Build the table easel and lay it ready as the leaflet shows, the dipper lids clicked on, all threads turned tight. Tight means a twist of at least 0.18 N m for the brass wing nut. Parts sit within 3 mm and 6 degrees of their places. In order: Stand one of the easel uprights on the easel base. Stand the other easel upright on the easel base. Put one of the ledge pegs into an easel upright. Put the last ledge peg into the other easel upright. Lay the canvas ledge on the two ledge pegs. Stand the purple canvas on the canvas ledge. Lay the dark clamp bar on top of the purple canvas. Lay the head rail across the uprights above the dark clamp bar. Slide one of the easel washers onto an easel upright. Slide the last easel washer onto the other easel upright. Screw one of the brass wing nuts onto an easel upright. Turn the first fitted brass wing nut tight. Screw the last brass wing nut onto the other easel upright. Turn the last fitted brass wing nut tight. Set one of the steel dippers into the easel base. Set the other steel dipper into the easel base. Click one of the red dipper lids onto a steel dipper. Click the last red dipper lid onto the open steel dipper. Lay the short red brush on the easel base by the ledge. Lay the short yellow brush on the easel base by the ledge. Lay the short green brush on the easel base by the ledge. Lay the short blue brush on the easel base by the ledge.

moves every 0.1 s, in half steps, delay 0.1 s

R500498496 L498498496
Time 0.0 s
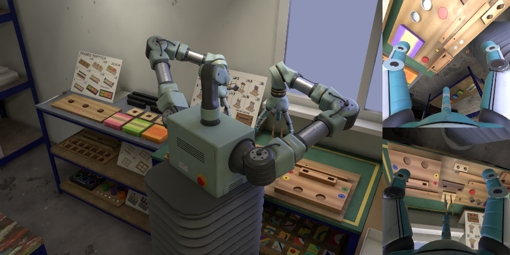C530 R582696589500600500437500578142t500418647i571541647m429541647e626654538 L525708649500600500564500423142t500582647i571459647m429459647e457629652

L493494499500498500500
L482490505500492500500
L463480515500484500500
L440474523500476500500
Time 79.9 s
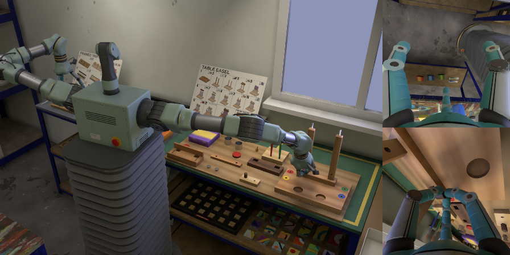C530 R618756590523591535403521509008t500484646i504502644m487508647e548670543 L333693698500600500600500506142t500582647i571459647m429459647e283645649

R500498504
R500496504
R503496505
R503496505
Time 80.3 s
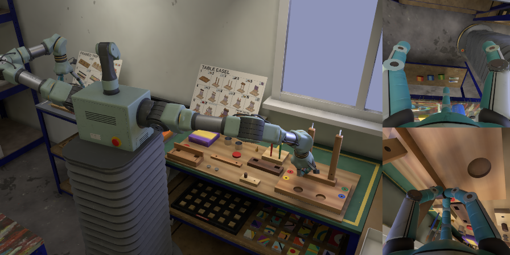C530 R618756591522591534403520509008t500484646i504502644m487508647e548671543 L333693698500600500600500506142t500582647i571459647m429459647e283645649

R504496507
R506496511
R497498499
R496498497i496498498m503492497
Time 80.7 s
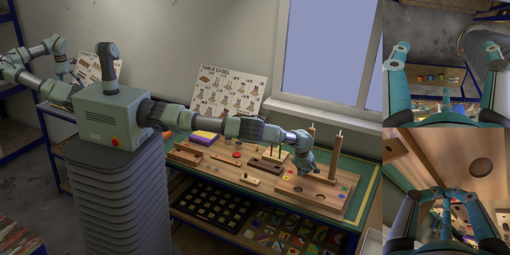C530 R619756591522592534402520509008t500485646i505502645m488509646e549672544 L333693697500600500600500506142t500582647i571459647m429459647e283645649

hold
hold
hold
hold
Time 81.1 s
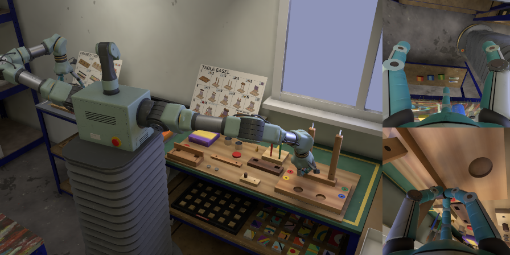C530 R618757591522591534402520509008t500485646i504502644m487508647e549672544 L333693698500600500600500506142t500582647i571459647m429459647e283645649

R496496497
R495496496
R494496494
R495496491
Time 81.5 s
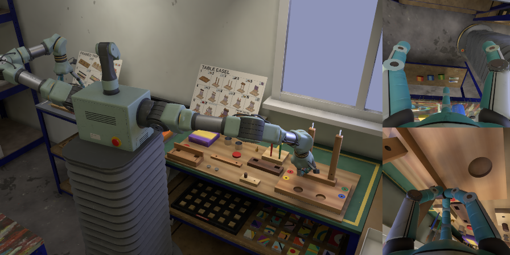C530 R618756591522591534403520509008t500484646i503502644m486508647e548671543 L333693698500600500600500506142t500582647i571459647m429459647e283645649

hold
hold
hold
R497498499
hold
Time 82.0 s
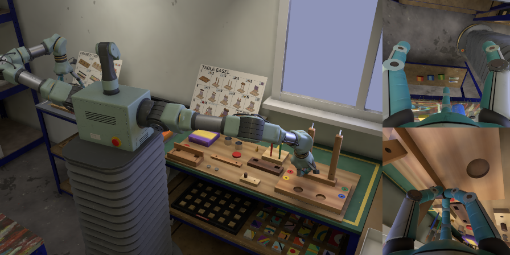C530 R618756590522591534403520509008t500484646i503502644m486508647e548671543 L333693698500600500600500506142t500582647i571459647m429459647e283645649

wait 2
R498498496504498498500
hold
R501496497504498498500i499499499m506493497
R501496502502498499500
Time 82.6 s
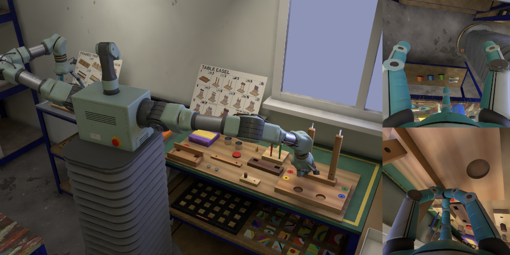C530 R618757590523591535403521509008t500484646i503502644m486508647e548670543 L333693698500600500600500506142t500582647i571459647m429459647e283645649

R502496504
R502496504
R502496504
R503496505
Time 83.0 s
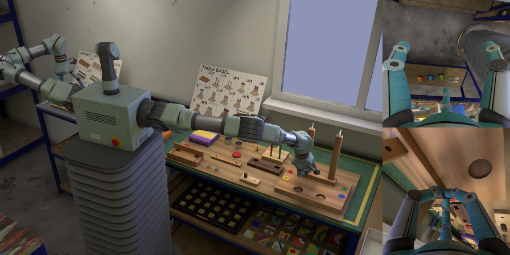C530 R618757591522591536403521508008t500484646i503502644m486508647e548671543 L333693698500600500600500506142t500582647i571459647m429459647e283645649

R504498507
R505496509
R497496499
hold
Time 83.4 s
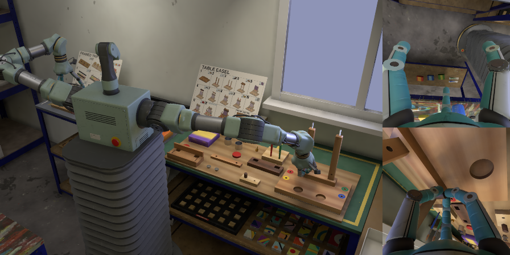C530 R619757591522591536403521508008t500485646i504502644m487509647e549672543 L333693697500600500600500506142t500582647i571459647m429459647e283645649

hold
hold
hold
hold
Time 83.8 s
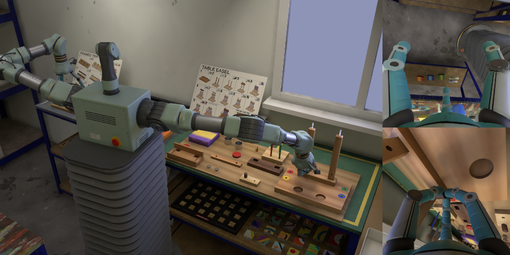C530 R618756591522591536403521508008t500485646i504502644m487508647e548671543 L333693698500600500600500506142t500582647i571459647m429459647e283645649

R496498497
R495498496
R494498494
R495496491
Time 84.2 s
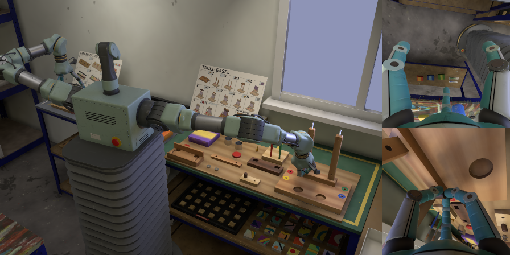C530 R618757591522591536403521508008t500485646i504502644m486508647e548671543 L333693698500600500600500506142t500582647i571459647m429459647e283645649

hold
hold
hold
R497498499
hold
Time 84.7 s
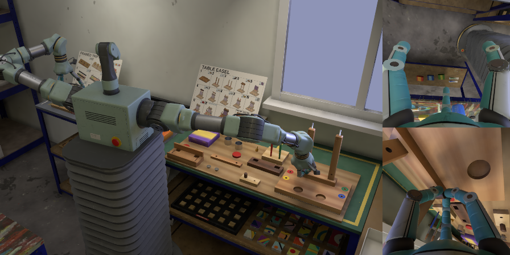C530 R618757590523591536403521508008t500485646i504502644m486508647e548671543 L333693698500600500600500506142t500582647i571459647m429459647e283645649

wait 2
R497496499498500501500
R496496500496498502500
R496496502495498503500t500505498m506493495
R496496502495498503500
R496496502495498503500
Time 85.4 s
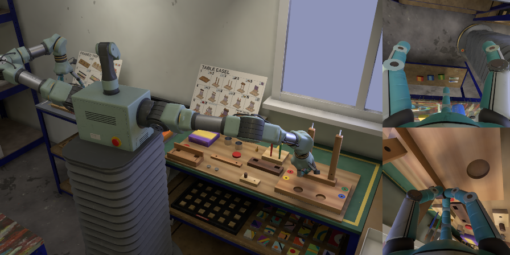C530 R618757590521592534402520507008t500484646i504502644m487508647e548671543 L333693698500600500600500506142t500582647i571459647m429459647e283645649

R498496501
R499496503
R500496504
R500496504
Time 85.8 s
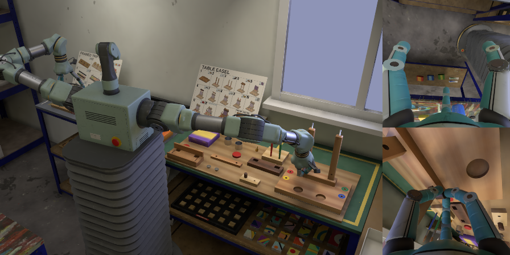C530 R618756591520592533402519506008t500484646i504502644m487508646e549672544 L333693698500600500600500506142t500582647i571459647m429459647e283645649

R500496504
R503496505
R505496509
R506498511
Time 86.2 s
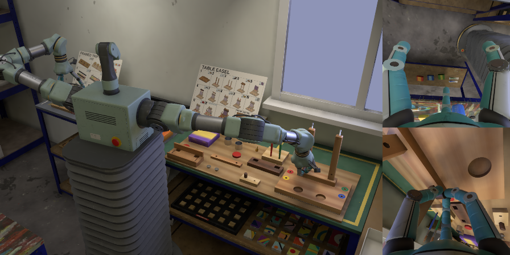C530 R618756592520592533402519506008t500484646i504502644m487508646e549673545 L333693698500600500600500506142t500582647i571459647m429459647e283645649

R506498511
R506496511
R506496511
R506496511
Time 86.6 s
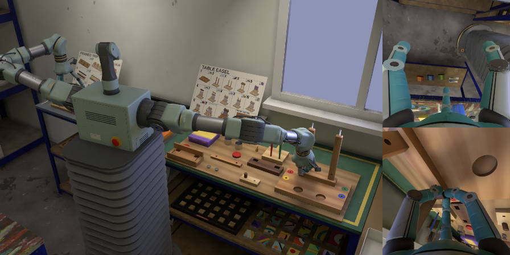C530 R619756594520592533402519506008t500484646i504502644m487508646e550675546 L333693698500600500600500506142t500582647i571459647m429459647e283645649

R506496511
R505496509
R505496509
hold
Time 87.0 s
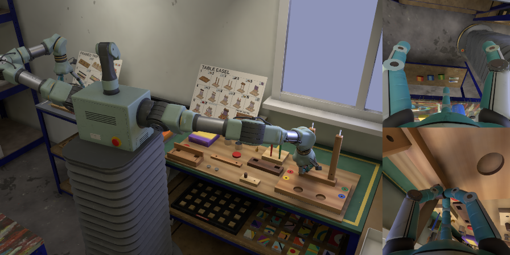C530 R621756596520592533402519506008t500484646i504502644m487508646e550677547 L333693698500600500600500506142t500582647i571459647m429459647e283645649

Ri499499500m505493497
R497496499
hold
hold
hold
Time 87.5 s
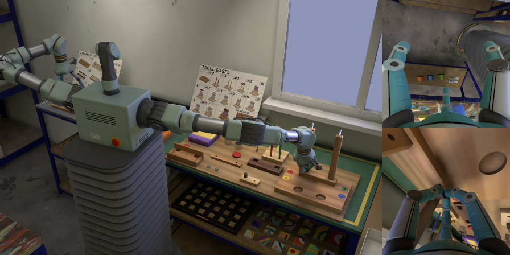C530 R621756596520592533402519506008t500484646i504502645m487508646e550677547 L333693698500600500600500506142t500582647i571459647m429459647e283645649

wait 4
Rt500505498m504495498
Rt500502499i500500499m501498499
Rt500499500i501500500m499500500
Rt500498500i502501500m498501500
Rt500497500i503502501m497501500
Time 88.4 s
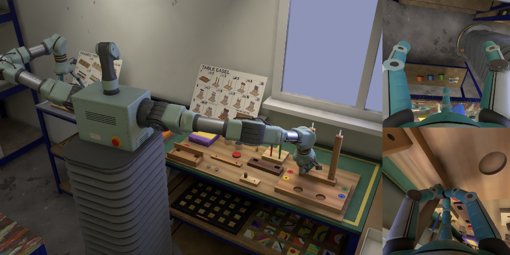C530 R621756596520592533402519506011t500483647i505502644m486509647e550677547 L333693698500600500600500506142t500582647i571459647m429459647e283645649

Rt500496500i504502501m496502500
Rt500494500i512507501m494503500
Rt500497500i512507501m497502500
hold
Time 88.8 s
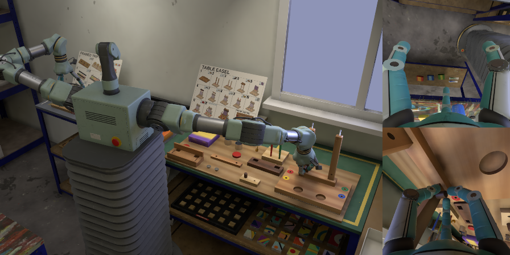C530 R621756596520592533402519506025t500477647i515508645m481512647e550677547 L333693698500600500600500506142t500582647i571459647m429459647e283645649

Ri505503501
hold
hold
R498490496i501501500
R497482495
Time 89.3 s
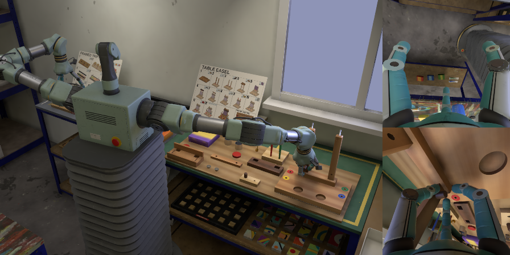C530 R621756596520592533402519506029t500477647i519511646m481512647e550677547 L333693698500600500600500506142t500582647i571459647m429459647e283645649

R494468494
R492460493
R487454493500504504500
R479458495498508510500t500498500i502501500m498501500
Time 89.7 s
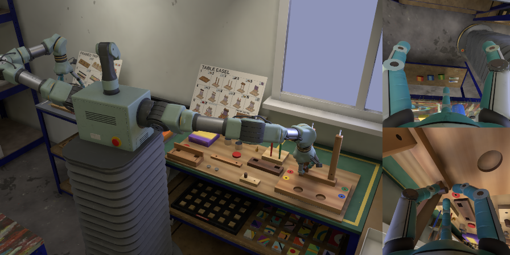C530 R620751595520592533402519506030t500477647i520511646m481512647e549673545 L333693698500600500600500506142t500582647i571459647m429459647e283645649

R469466496494516519500
R457478500493522529500
R444492505491532539500m499500500
R435500510489538547500
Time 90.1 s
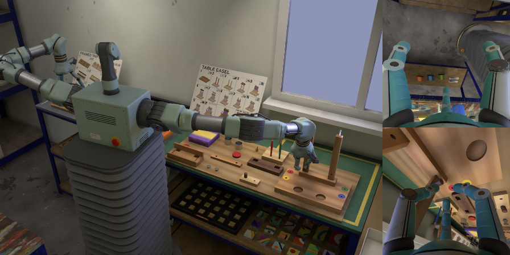C530 R614747595510596528402505517034t500475647i522512646m479513647e549672545 L333693698500600500600500506142t500582647i571459647m429459647e283645649

R427504511487542552500
R424506511487544557500
R421506510487546557500
R420506511487546557500
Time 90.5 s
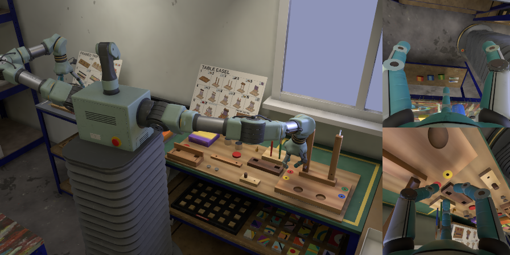C530 R601749597487597522411478541034t500475647i522512646m479513647e551676548 L333693698500600500600500506142t500582647i571459647m429459647e283645649

R420508511485546558500
R420508511485546558500
R420510511487544557500
R420510511487544557500
